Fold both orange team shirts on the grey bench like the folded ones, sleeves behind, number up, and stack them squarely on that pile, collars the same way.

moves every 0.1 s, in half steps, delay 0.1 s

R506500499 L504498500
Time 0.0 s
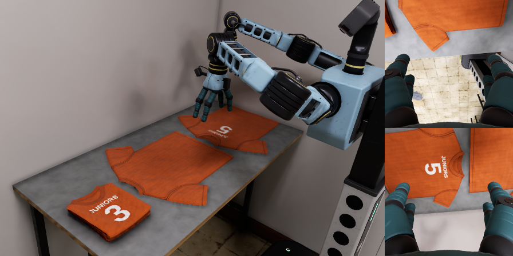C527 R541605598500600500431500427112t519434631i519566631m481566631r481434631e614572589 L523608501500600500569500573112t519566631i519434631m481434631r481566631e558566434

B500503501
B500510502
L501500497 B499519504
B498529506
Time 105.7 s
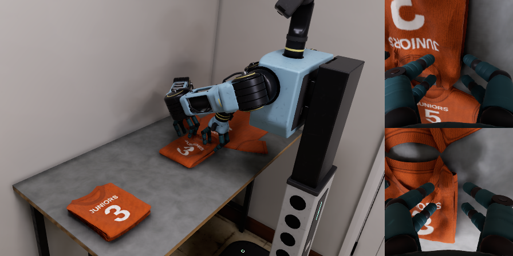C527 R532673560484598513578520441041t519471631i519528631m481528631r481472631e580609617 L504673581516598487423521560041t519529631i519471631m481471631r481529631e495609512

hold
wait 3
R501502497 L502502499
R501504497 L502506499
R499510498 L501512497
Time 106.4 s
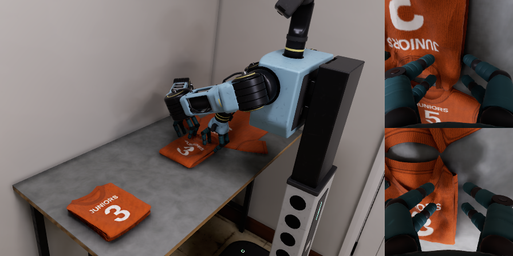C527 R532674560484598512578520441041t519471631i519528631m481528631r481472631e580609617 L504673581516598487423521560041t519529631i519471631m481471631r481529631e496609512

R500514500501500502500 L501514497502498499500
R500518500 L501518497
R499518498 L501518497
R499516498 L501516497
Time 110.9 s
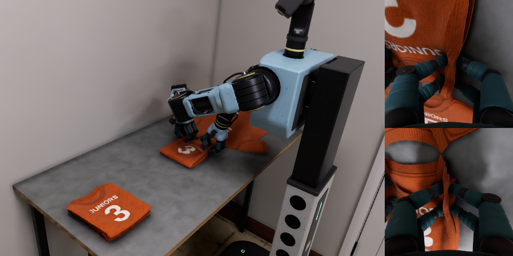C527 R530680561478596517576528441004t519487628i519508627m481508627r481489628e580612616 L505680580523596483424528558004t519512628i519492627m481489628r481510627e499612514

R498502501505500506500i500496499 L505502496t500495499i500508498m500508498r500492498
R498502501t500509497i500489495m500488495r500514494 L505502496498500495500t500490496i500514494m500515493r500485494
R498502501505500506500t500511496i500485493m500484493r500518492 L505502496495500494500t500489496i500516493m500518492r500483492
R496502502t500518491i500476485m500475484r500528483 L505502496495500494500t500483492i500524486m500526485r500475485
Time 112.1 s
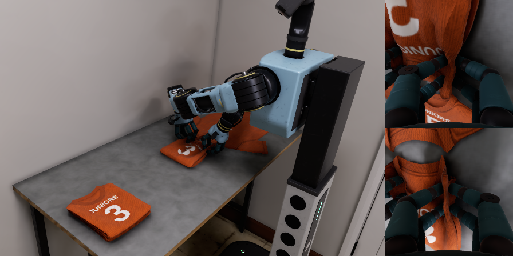C527 R529680562468592524573540444001t518489629i519506627m481507627r481490629e580613615 L507681579532592476427540555001t519511629i519493628m481490629r481508628e503611519

hold
hold
Lm500536474
hold
hold
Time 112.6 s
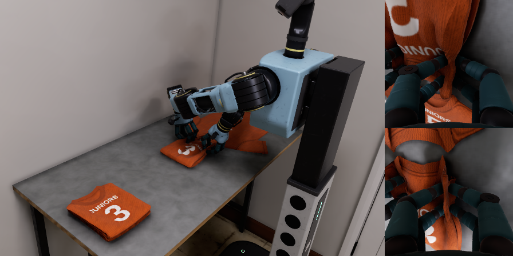C527 R529680562468591524572540444001t518489629i519506627m481507627r481490629e580613615 L507681579533591476427541555001t519511629i519493628m481490629r481508628e503611519

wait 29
R500498500 L501498497
R500494500 L501494497501500502500
R499488498 L500488496
R499482498499500498500 L500482496502502504500
R500476496498500496500 L498474496
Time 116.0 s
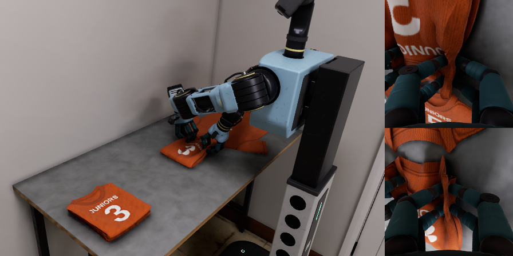C527 R529679562468592524573540444001t518489629i519506627m481507627r481490629e579613615 L507680579532592476427540555001t519511629i519493628m481490629r481508628e503611519

R500470496 L498470496503502503500
R501468493498500496500 L498466495503500503500
R499468494498500496500 L496466495504500505500
R499468494498500496500 L497466497
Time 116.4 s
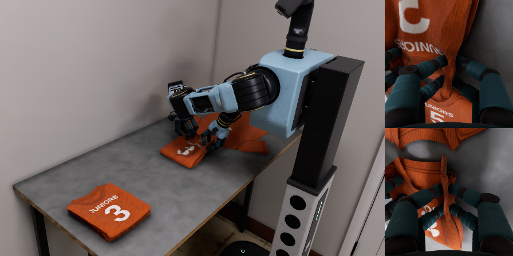C527 R529675561470592523573538444001t518489629i519506627m481507627r481490629e579611615 L506675578530593477427538556001t519511629i519493628m481490629r481508628e500610516

R499468494498500496500 L497468497502500504500
R500470496497500497500 L498470496502500504500
R502472495 L498472496502500504500
R502478495498500496500 L498476496
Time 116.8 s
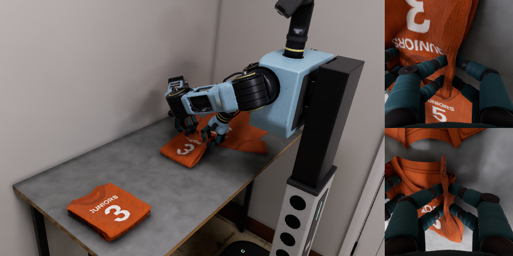C527 R528670561471593522574536443001t518489629i519506627m481507627r481490629e578610616 L505670578528594479426535557001t519511629i519493628m481490629r481508628e497609514

R500482496 L501482497
R501490497
L501494497
hold
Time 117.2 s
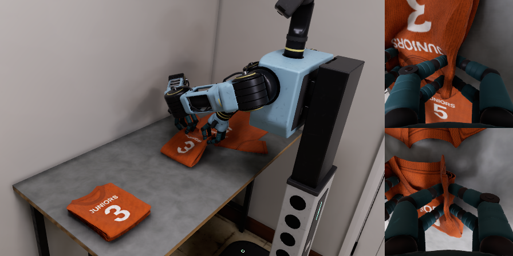C527 R528668560473594521575535443001t518489629i519506627m481507627r481490629e577609616 L505668578527594479426534557001t519511629i519493628m481490629r481508628e496608514

hold
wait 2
R500492496 L500492496502500499500
R496484491504500498500 L498484495504500498500
R493472485506500495500 L495472489507500497500
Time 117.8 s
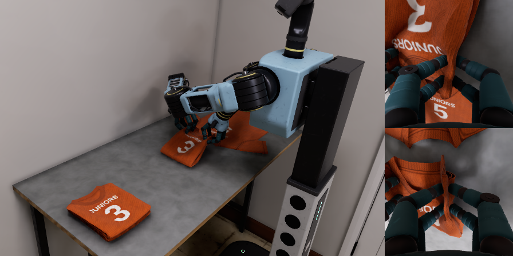C527 R528667560473594521575535443001t518489629i519506627m481507627r481490629e577609616 L505667578527594479426535557001t519511629i519493628m481490629r481508628e495607513

R489462481508500494500 L492462486508502494500
R488452477511500491500 L487452482512500492500
R484446474511500491500e448464466 L487446480513500490500
R484442474513500490500e441446465 L484442479513500490500
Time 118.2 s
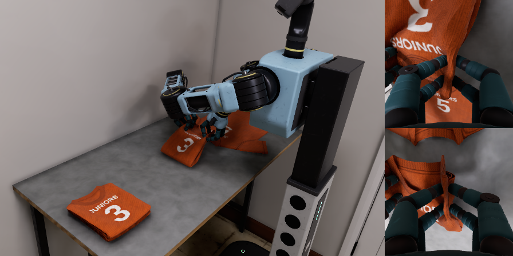C527 R527662558476594525576534444001t518489629i519506627m481507627r481490629e573607613 L504662576530594483427534559001t519511629i519493628m481490629r481508628e492607509

R485440476515500489500e441434465 L483440477513500490500
R487440480515500489500e447432465 L483438477515500489500
R487438482515500489500e453428464 L481438478515500489500
R488436483513496490500e460420470 L480436476513496490500
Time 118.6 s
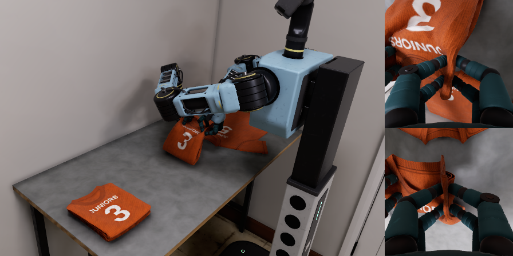C527 R524653554481593532578534447001t518489629i519506627m481507627r481490629e563598607 L501653573535593491428533561001t519511629i519493628m481490629r481508628e487606502

R490436487512490492500e469416474 L480436474511490491500
R489434490512484492500e476418476 L477434473511484491500
R490432491512482492500 L477432473512482492500
R490434493512480492500e489416481 L475434474512480492500
